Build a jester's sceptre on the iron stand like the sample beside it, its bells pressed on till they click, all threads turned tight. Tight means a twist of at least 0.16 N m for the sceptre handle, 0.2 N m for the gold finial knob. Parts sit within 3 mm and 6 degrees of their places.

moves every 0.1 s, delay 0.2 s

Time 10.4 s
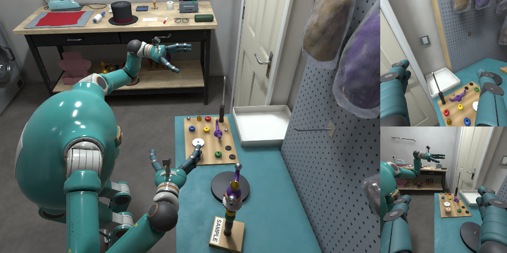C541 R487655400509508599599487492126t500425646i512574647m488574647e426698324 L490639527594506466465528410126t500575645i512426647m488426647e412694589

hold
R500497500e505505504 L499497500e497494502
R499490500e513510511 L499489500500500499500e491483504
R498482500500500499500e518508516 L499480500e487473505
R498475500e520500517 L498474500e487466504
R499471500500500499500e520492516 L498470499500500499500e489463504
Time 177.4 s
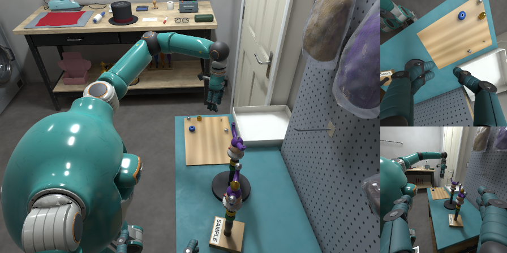C541 R482633316527508596596487474126t500425646i512574647m488574647e434695268 L525669482501600499542501591036t500527645i512474647m488474647e460617516

L483541558500470500500
L484541558500470500500
L484542558500471500500
L485541553501473500500e488504503
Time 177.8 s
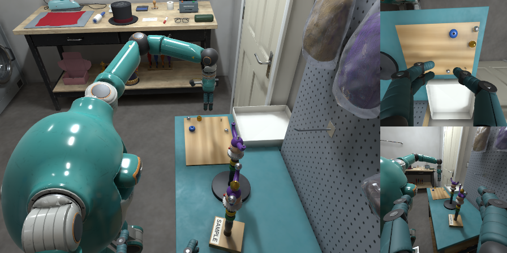C541 R482633316527508596596487474126t500425646i512574647m488574647e434695268 L518688507501600499498501600036t500527645i512474647m488474647e446620523

L486541547501476500500
L490537535500482500500
L493534523500488500500
L497525512501494500500
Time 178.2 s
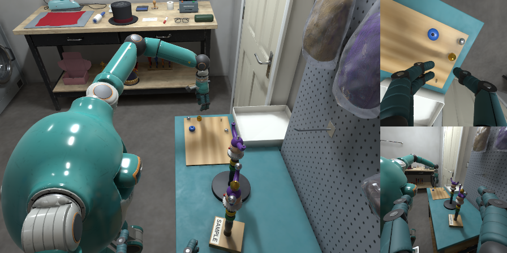C541 R482633316527508596596487474126t500425646i512574647m488574647e434695268 L512706529501600499461501592036t500527645i512474647m488475647e441623525

L499517504501498500500
L500508501
L500503500
hold
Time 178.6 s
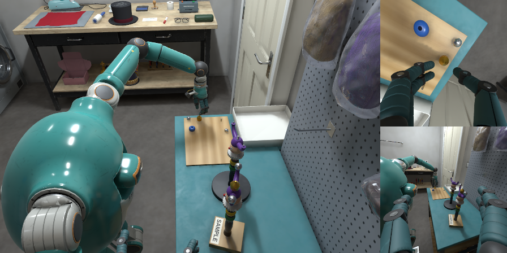C541 R482633316527508596596487474126t500425646i512574647m488574647e434695268 L511715534501600500453501588036t500527645i512475647m488475647e442627525

hold
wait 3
L500503500
L500507500
L500515500
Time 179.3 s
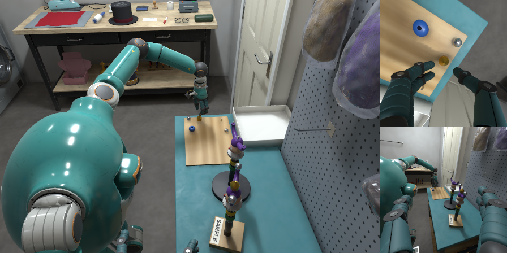C541 R482633316527508596596487474126t500425646i512574647m488574647e434695268 L511716534501600500453501588036t500527645i512475647m488475647e442627525

L500522500
L499524500
L499521500t500496500i500504500m500504500
L500516499t500488500i500512500m500512500
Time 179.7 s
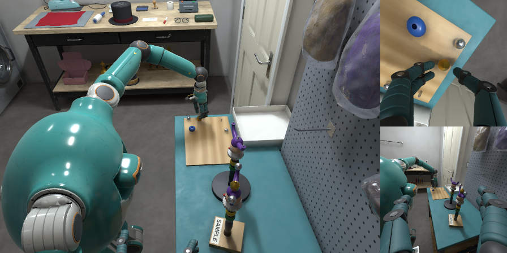C541 R482633316527508596596487474126t500425646i512574647m488574647e434695268 L511723534501600500453501588036t500527645i512475647m488475647e444630525

L500510500t500488500
Lt500496499i500503499m500503499
L500502500t500496497i500503498m500502498
Lt500491495i500507496m500505497
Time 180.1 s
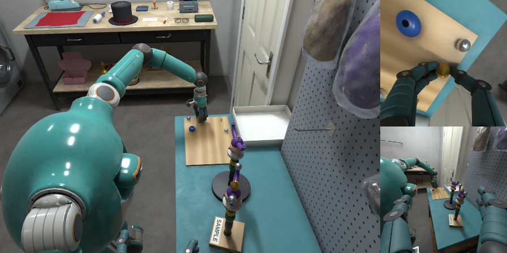C541 R482633316527508596596487474126t500425646i512574647m488574647e434695268 L511729534501600500453501588020t500519646i512482647m488483647e446633525

Lt500490496
Lt500489496i500509497m500507498
Lt500490497
Lt500492498i500508498m500505499
L500498500t500494498i500507498m500504499
L500494500t500493497i500508498m500505498
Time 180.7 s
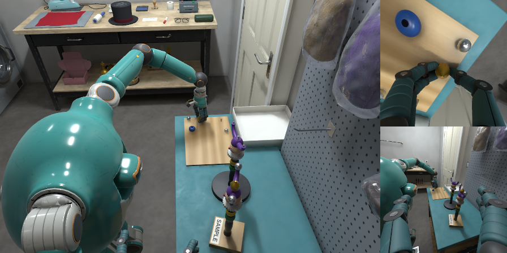C541 R482633316527508596596487474126t500425646i512574647m488574647e434695268 L511729534501600500453501588018t500518644i512482645m488484645e446633525

L500484500t500494498i500507498m500504499
L500473499
L502461494499501500500
L504453487499502500500t500492497m500505498
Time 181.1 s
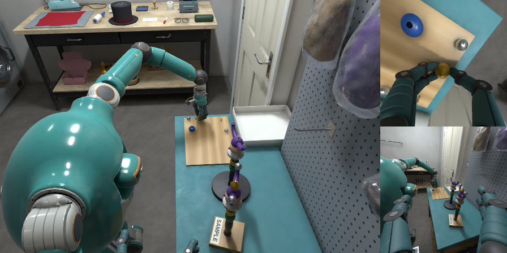C541 R482633316527508596596487474126t500425646i512574647m488574647e434695268 L511725534501600500453501588018t500518644i512482646m488483646e445631525

L506449477500504500500t500491497i500508498m500506498
L509448467500507500500t500490497i500509498m500507498
L512446457500509500500i500509497
Re500501500 L514447452500509500500t500489497i500510497m500507498e509487495
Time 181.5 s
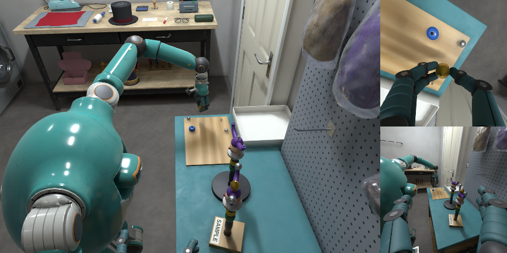C541 R482633316527508596596487474126t500425646i512574647m488574647e434695268 L513704526501600499458501591018t500518644i512482646m488484646e441624525

L515448450500510501500t500489496i500511497e515487492
L515447449500510501500
L514447449499510500500
L514447449499510500500
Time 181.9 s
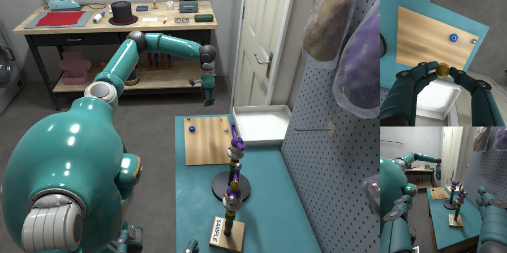C541 R482633316527508596596487474126t500425646i512574647m488574647e434695268 L518681506501600500471500596018t500518645i512482646m488484646e444619523

L514449450500510500500
L515452450500510500500
L515458449500510500500
L514468449500510501500
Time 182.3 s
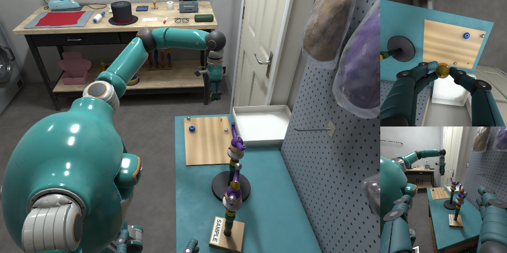C541 R482633316527508596596487474126t500425646i512574647m488574647e434695268 L524658483501600500486500599018t500518645i512482647m488484646e455614517

L514480449499510501500e531488472
L515490450499510500500
L514496450500509499500
L514498450500509499500
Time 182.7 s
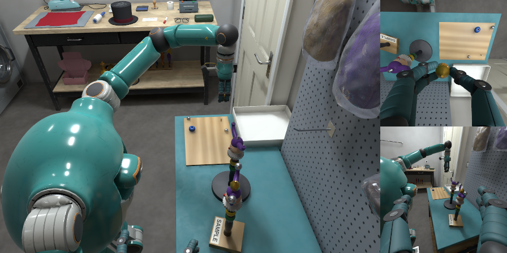C541 R482633316527508596596487474126t500425646i512574647m488574647e434695268 L530646461500600499501501600018t500518645i512482647m488484646e470609506

L514500450500510500500
L514500452500510500500
L513499457500509500500
L510500464499507499500
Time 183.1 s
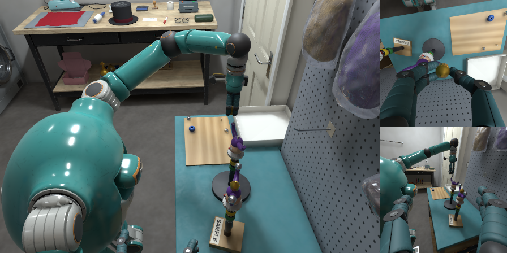C541 R482633316527508596596487474126t500425646i512574647m488574647e434695268 L535645439500600500516500599018t500518645i512482647m488484646e482607492

L507502474499505499500
L505504484500503500500
L503506492500502500500
L501508497
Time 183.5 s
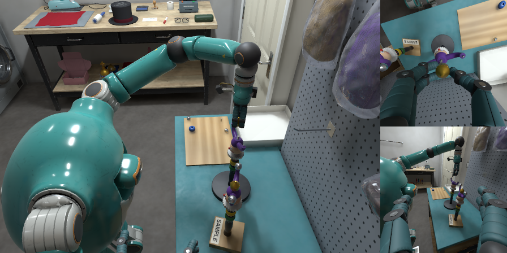C541 R482633316527508596596487474126t500425646i512574647m488574647e434695268 L539645425501600499525501597018t500518645i512482647m488484646e489607479

L500507499
L500504500
L500502500
hold
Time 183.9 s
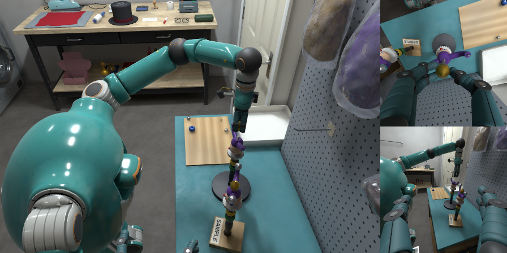C541 R482633316527508596596487474126t500425646i512574647m488574647e434695268 L540648423501600499526501596018t500518645i512482647m488484646e491608478

hold
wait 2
L500503500
L500507501
L500512501i500512496
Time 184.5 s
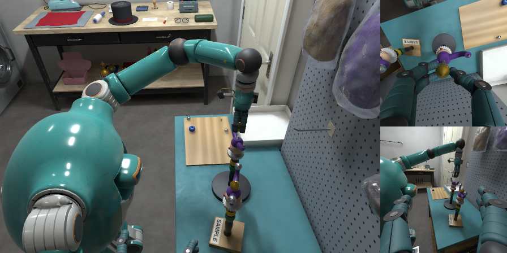C541 R482633316527508596596487474126t500425646i512574647m488574647e434695268 L540649423501600499526501596018t500518645i512482647m488484646e491608478

L500514501
L500512501
L501507501
hold
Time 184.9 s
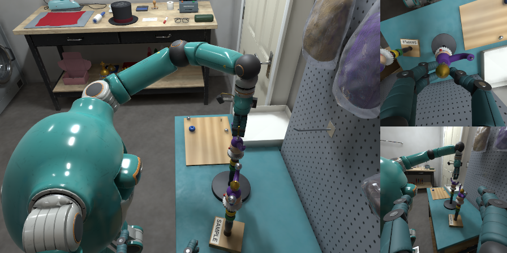C541 R482633316527508596596487474126t500425646i512574647m488574647e434695268 L540654424501600499526501596018t500518645i512482647m488484646e491611479

L500500500
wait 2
L500501500
L500503500
L500505500
L500505500
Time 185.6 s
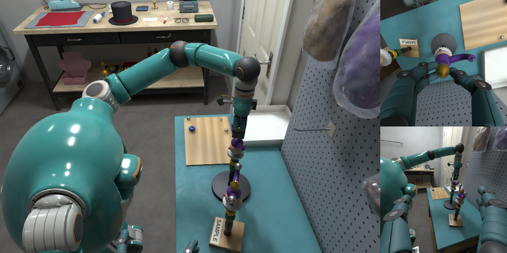C541 R482633316527508596596487474126t500425646i512574647m488574647e434695268 L540655424501600499526501596018t500518645i512482647m488484646e491612479

L500505500
L500505500
L500505500
L500505500
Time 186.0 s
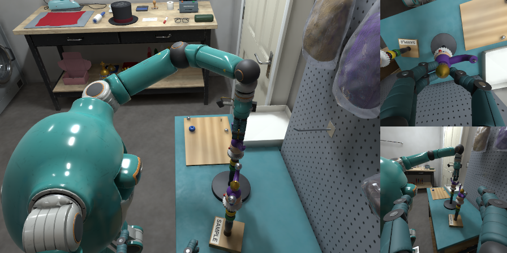C541 R482633316527508596596487474126t500425646i512574647m488574647e434695268 L540658424501600499526501596018t500518645i512482647m488484646e491613480

L500504500
L500499500
hold
L500500500
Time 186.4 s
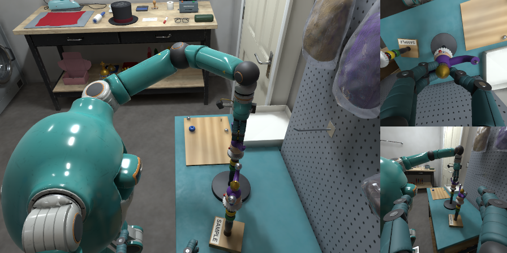C541 R482633316527508596596487474126t500425646i512574647m488574647e434695268 L540659424501600499526501596018t500518645i512482646m488484646e491613480

hold
hold
hold
L500500500500509500500
L500500500500521500500
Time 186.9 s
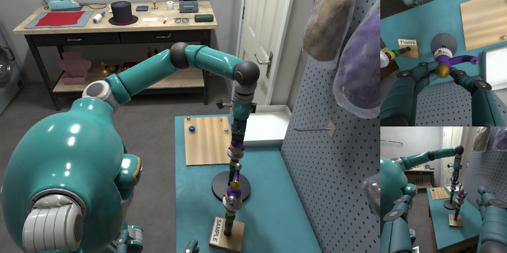C541 R482633316527508596596487474126t500425646i512574647m488574647e434695268 L540659424501600499526501596018t500518645i512482646m488484646e491613480

L500500499500537499500
L500500499501550499500
L500500498501557499500
L500500498501558500500
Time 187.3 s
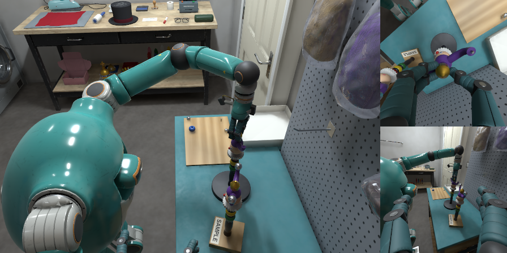C541 R482633316527508596596487474126t500425646i512574647m488574647e434695268 L540659424501600499563500578018t500518645i512482646m488484646e492614480

L499500498500559500500
L499500499500559500500
L499500499500558499500
L499500499500559499500
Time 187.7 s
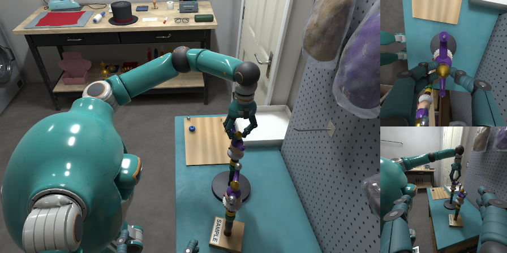C541 R482633316527508596596487474126t500425646i512574647m488574647e434695268 L540659423501600499600499503018t500518645i512482646m488484646e493617479

L498500499500559499500
L498500499501559500500
L498500500501558500500e499496500
L498500500500559500500e497492502
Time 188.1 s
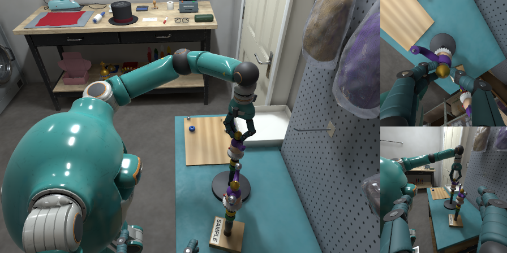C541 R482633316527508596596487474126t500425646i512574647m488574647e434695268 L540659423501600499566499425018t500518645i512482646m488484646e493619480

L498500500500559499500
L498500501500558499500
L498500501500559500500
L499500501500559500500e500501501
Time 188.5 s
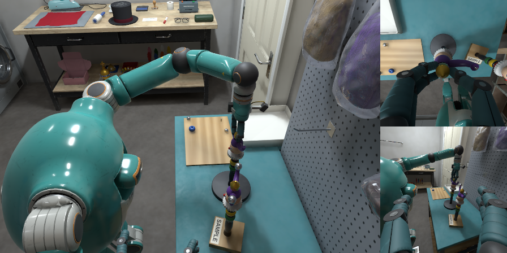C541 R482633316527508596596487474126t500425646i512574647m488574647e434695268 L539659423501600500484500401018t500518645i512482646m488484646e493618480

L499500501500559500500e498494501
L499500501500558500500
L500500501501559500500i500513495m500506499
L500500501501559500500
